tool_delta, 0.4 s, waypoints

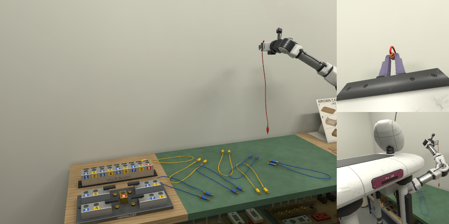R 552 130 1735, -26 8 96, 97 -1 26, 13. Base. Camera 774, -1 29 96, 100 2 0

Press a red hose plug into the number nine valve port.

R499499501500499500487 B499537499
